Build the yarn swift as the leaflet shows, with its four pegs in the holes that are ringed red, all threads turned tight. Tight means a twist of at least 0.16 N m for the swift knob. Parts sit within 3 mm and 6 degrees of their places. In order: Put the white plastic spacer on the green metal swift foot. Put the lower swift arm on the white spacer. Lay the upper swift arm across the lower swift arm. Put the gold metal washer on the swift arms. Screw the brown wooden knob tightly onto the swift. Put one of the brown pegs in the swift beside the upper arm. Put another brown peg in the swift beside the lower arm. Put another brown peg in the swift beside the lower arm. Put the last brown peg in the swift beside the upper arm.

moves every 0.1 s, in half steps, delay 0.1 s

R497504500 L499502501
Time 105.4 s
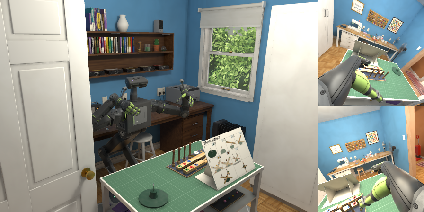C515 R464622652586550490506470405096t515488623i521606624m504606625r487607622l472604602e370658655 L547629740451549428418501557096t515512623i521394624m504394625r487393622l472396602e558676824

hold
Li501500500r500511501l500502501
Li502500500m501500500r500542494l502524507
Lm502500500r502564467l506554496
Lr503552448l507562468
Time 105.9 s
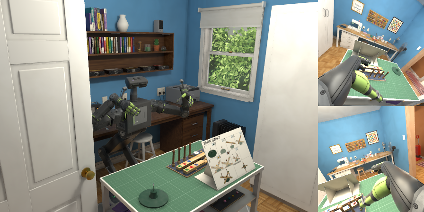C515 R463622652586550490506471405096t515488623i521606624m504606625r487607622l472604602e370658655 L547629740451549428418501557096t515512623i523395624m505394625r488436614l474422609e558676824

Li501500500r502525456l504538454
Ll502512462
Lr500500495l500500484
Lr500499495l501500495
R500500500 L501500501
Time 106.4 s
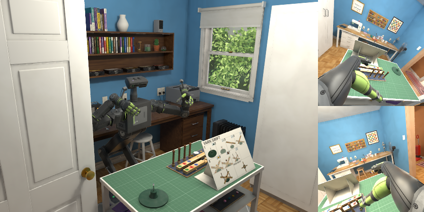C515 R463622652586550490506471405096t515488623i521606624m504606625r487607622l472604602e370658655 L547629740451549428418501557096t515512623i524395624m506394625r490460569l479462561e558676824

R500488500e508486494 L501490501e503480497
R499474501e506470497 L500474500l500500499e503466497
R497462500e507460496 L499460501e503452497
R497454500e518458490 L499452501e504446493
R499452499e518454490 L499450501e504444493
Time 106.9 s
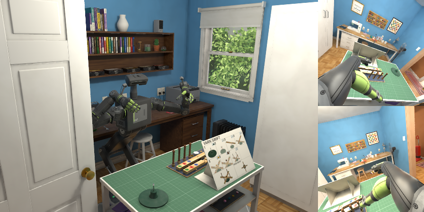C515 R463615652586550490506470405096t515488623i521606624m504606625r487607622l472604602e371653655 L547622740451549428418501557096t515512623i524395624m506394625r490460566l479461560e558670823

R500454500e513452493 L500454500e504444496
R499462501e507456496 L500462500e503452497
R497464503e507460496 L500464503e503456497
R499470501e504464499 L499468504e501460499
R497468500e506464497 L499466501e501458499
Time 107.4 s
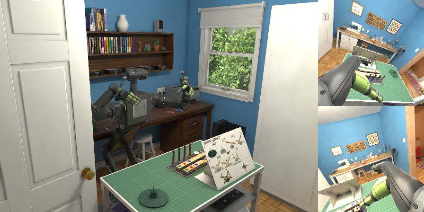C515 R464602652586550490506471405096t515488623i521606624m504606625r487607622l472604602e373640654 L547609740450549428418501557096t515512623i524395624m506394625r490460566l479461560e559656823

R497462500e507458496 L499462501e501454496
R497458500e506454497 L499458501e501450496
R499458501e506452497 L499458501e503448497
R499464501e504458499 L499464501e501454499
R497468500e499460501 L499468504e500458500
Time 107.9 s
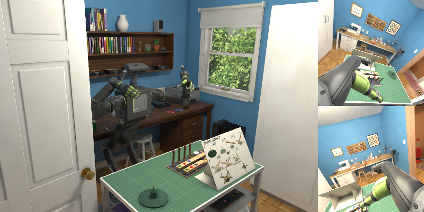C515 R464590652586550490506471405096t515488623i521606624m504606625r487607622l472604602e373628654 L547598740450549428418501557096t515512623i524395624m506394625r490460566l479461560e558645823

R496474501e487460507 L497472503e499464501
R496486501e493474504 L499486501e500476500
Re500490500
hold
hold
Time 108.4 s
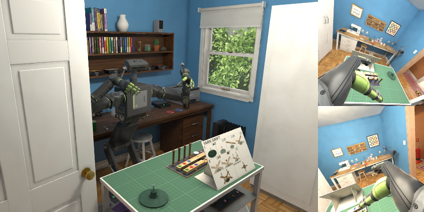C515 R464587652586550490506471405096t515488623i521606624m504606625r487607622l472604602e370623655 L547594740451549428418501557096t515512623i524395624m506394625r490460566l479461560e558641824

hold
hold
B502499495
B505497486
B508496475
B512494465
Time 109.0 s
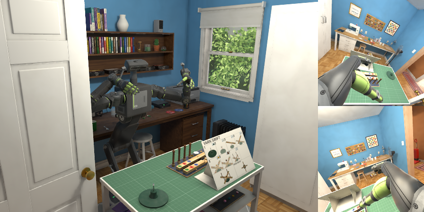C515 R460586650585550486502470405096t515488623i521606624m504606625r487607622l472604602e366623656 L547594735448549430420501560096t515512623i524395624m506394625r490460566l479461560e560641817

B515492456
B518490448
B520488441
L497500500 B522487434
B524486428
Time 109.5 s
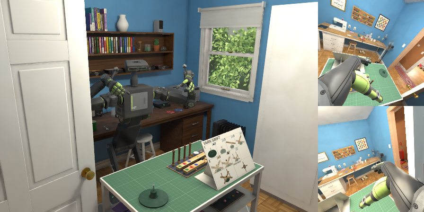C515 R438586637581550470483470406096t515488623i521606624m504606625r487607622l472604602e347623662 L540594702435549442434501575096t515512623i524395624m506394625r490460566l479461560e570641781

B526485424
B526484421
B527484419
B527484419
B527484420
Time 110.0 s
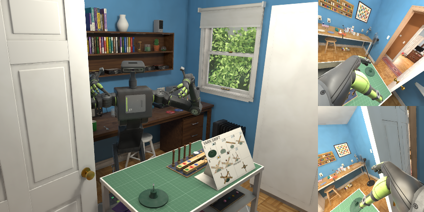C515 R402587627568550447456471415096t515488623i521606624m504606625r487607622l472604602e323623678 L519594659421549464459501591096t515512623i524395624m506394625r490460566l479461560e571641726

B526484422
B524485426
L499502504 B523486431
B521488438
B518489445
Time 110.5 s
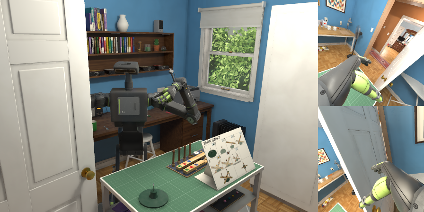C515 R368587627552550431435471430096t515488623i521606624m504606625r487607622l472604602e305623698 L489594627414549486485501599096t515512623i524395624m506394625r490460566l479461560e557641678

R501502504 B516491453
B513493461
B510495471
B506496481
B503498491
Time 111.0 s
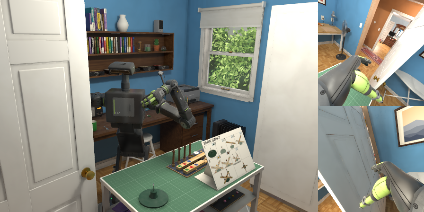C515 R352587631543550425427471439096t515488623i521606624m504606625r487607622l472604602e299623708 L472594615413549498498501600096t515512623i524395624m506394625r490460566l479461560e547641658

hold
hold
hold
hold
hold
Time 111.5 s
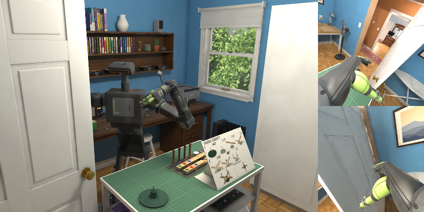C515 R351586631542550424426470439096t515488623i521606624m504606625r487607622l472604602e299623709 L472594615413549498499501600096t515512623i524395624m506394625r490460566l479461560e545641655

hold
hold
hold
L528494474494488500500
L555486444489476500500
L569482433487470499500
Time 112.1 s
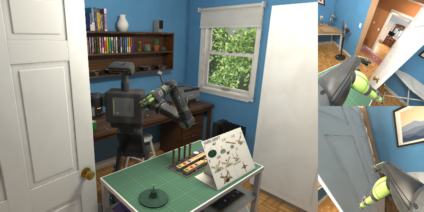C515 R351586631542550424426471439096t515488623i521606624m504606625r487607622l472604602e299623709 L473593612413549495495503600096t515512623i524395624m506394625r490460566l479461560e546641656

L571480436489468497500
L573478440490468496500
L576480445491470497500
L577482450494470497500
L580486452496468496500
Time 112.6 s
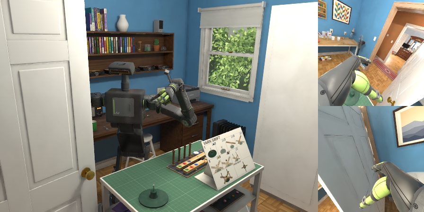C515 R351586631542550425426471439096t515488623i521606624m504606625r487607622l472604602e299623709 L493587594419549467469512594096t515512623i524395624m506394625r490460566l479461560e549637658

L582490457496468496500
L583494461497470494500
L584496465500470494500
L585498468501470496500
L586502472503470494500
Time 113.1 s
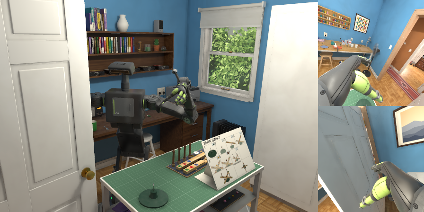C515 R351586631542550425426471439096t515488623i521606624m504606625r487607622l472604602e299623709 L518584580436552443442516580096t515512623i524395624m506394625r490460566l479461560e552632661

L585504476504470493500
L583508481506470494500
L583512486507470496500
L582516491510472496500
L582516493511472494500
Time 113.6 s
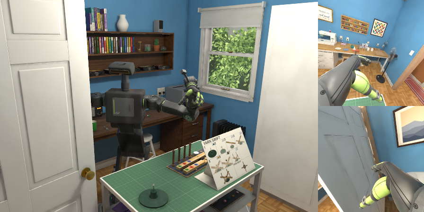C515 R351586631542550425426471439096t515488623i521606624m504606625r487607622l472604602e299623709 L542586573456558432423515563096t515512623i524395624m506394625r490460566l479461560e554628663

L579520496511474494500
L576522502513474496500
L575526506516474496500
L572526509517474494500
L569528512517476494500
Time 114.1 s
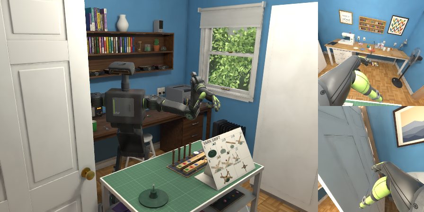C515 R351586631542550425426471439096t515488623i521606624m504606625r487607622l472604602e299623709 L562592572473567431412512546096t515512623i524395624m506394625r490460566l479461560e554626663

L565530516518476496500
L562532519520478497500
L558534521520478497500
L555534523520480497500
L553534526523480497500
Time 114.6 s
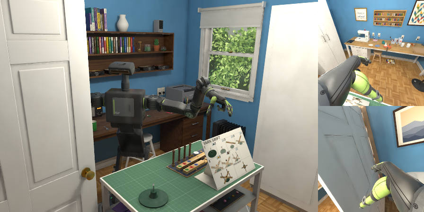C515 R351586631542550425426471439096t515488623i521606624m504606625r487607622l472604602e299623709 L581600576489579440404508528096t515512623i524395624m506394625r490460566l479461560e554623663

L548534531524480498500
L544534532524482498500
L541534535524482498500
L537534536527484498500
L534532536527484498500
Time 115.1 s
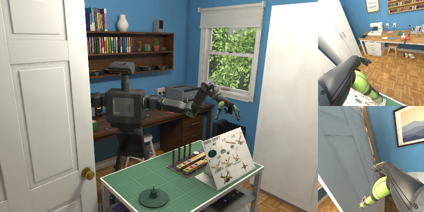C515 R351586631542550425426471439096t515488623i521606624m504606625r487607622l472604602e299623709 L596611586500592460401505511096t515512623i524395624m506394625r490460566l479461560e554620662

L532532539528486500500
L527532541527486501500
L523530542527486501500
L520528542530488501500
L517526542530488501500
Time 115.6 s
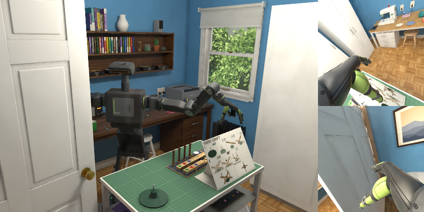C515 R351586631542550425426471439096t515488623i521606624m504606625r487607622l472604602e299623709 L604618595503598482400503500096t515512623i524395624m506394625r490460566l479461560e553619661

L515524542530488501500
L510522544530490501500
L508518544531490503500
L508516544531490503500
L503514542530492504500
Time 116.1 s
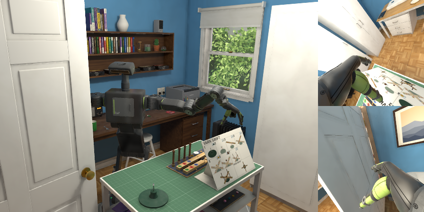C515 R351586631542550425426470439096t515488623i521606624m504606625r487607622l472604602e299623709 L608625609501599514401502489096t515512623i524395624m506394625r490460566l479461560e551616658

L500512540528492503500
L499508524518496501500
L497504511
hold
L499500504
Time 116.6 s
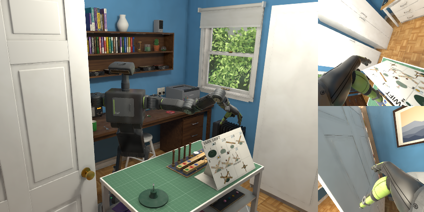C515 R351586631542550425426471439096t515488623i521606624m504606625r487607622l472604602e299623709 L609627615498595530401502486096t515512623i524395624m506394625r490460566l479461560e550615657

hold
B503494505
B508484515
B514472526
B520462535
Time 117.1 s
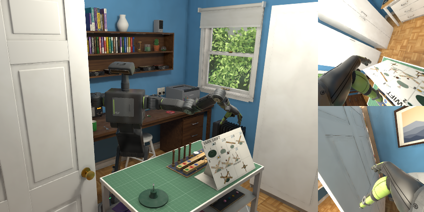C515 R352586629543550425428470438096t515488623i521606624m504606625r487607622l472604602e296623705 L609628618497595530401502484096t515512623i524395624m506394625r490460566l479461560e548615658

B525454542
B529448547
B530445550
B531444552
B530445551
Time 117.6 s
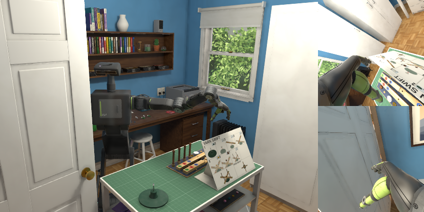C515 R339586605555550433438471427096t515488623i521606624m504606625r487607622l472604602e274623673 L595626635493595529405502469096t515512623i524395624m506394625r490460566l479461560e531615666

B528449547
B525455541
B520464534
B514473525
B508484515
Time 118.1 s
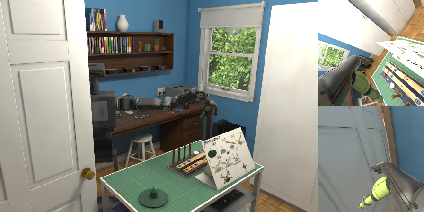C515 R332587578565550443451471418096t515488623i521606624m504606625r487607622l472604602e258623634 L580626650488595528412503453096t515512623i524395624m506394625r490460566l479461560e512615670

hold
hold
hold
hold
hold
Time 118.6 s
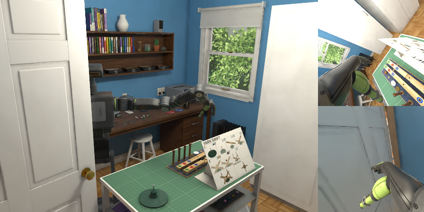C515 R334586576566550445453470417096t515488623i521606624m504606625r487607622l472604602e256623629 L579627654487595527413502451096t515512623i524395624m506394625r490460566l479461560e509615671

hold
hold
hold
hold
hold
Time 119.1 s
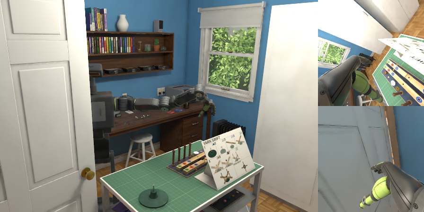C515 R333586575566550445453471417096t515488623i521606624m504606625r487607622l472604602e256623628 L578627653487595527413502451096t515512623i524395624m506394625r490460566l479461560e509615671

hold
L494502497
L494502492499504499500
L493506485499508499500
L493508479497510500500e498506487
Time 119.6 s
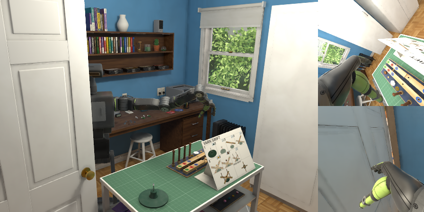C515 R333586575566550445453471417096t515488623i521606624m504606625r487607622l472604602e256623628 L578627652488596527412503453096t515512623i524395624m506394625r490460566l479461560e509616671

L491512472496512499500e498512482
Re503498494 L491514466496514499500e497518486
L488516463496514499500e496522484
Re499490504 L487518462492516500500e496524484
L487528465492516500500e493534487
